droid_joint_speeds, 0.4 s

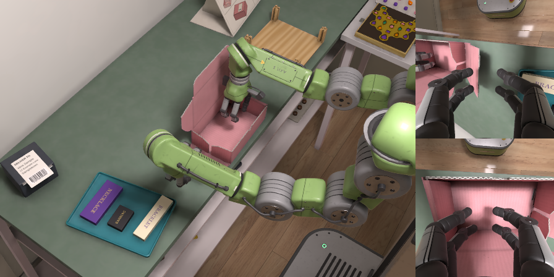R joints -16 14 52 37 136 129 56, 573 -41 76, -1 5 -100, -7 100 5, 36, tips 18 -30 146, 18 22 145, -18 22 145, -18 -22 145. L joints 20 13 43 58 136 163 14, 552 252 126, 3 -45 -89, -7 89 -45, 42, tips 19 29 146, 18 -29 147, -18 -29 147, -18 29 146. Torso joints 705. Base. Camera 58 916 1365, 33 -51 -80, -82 -57 3

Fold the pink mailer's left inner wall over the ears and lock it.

[-0.05, 0.07, -0.38, 0.05, 0.18, -0.41, 0.28, 0.65, 0.000, 0.005, 0.000, 0.000, -0.001, -0.001, 0.000, -0.001, -0.001, 0.000, 0.000, -0.001, 0.22, 0.27, -0.69, 0.04, 0.65, -0.52, 0.18, 0.66, 0.000, 0.000, 0.000, 0.000, 0.000, 0.000, 0.000, 0.000, 0.000, 0.000, 0.000, 0.000, 0.001, 0.000, 0.000, 0.000]
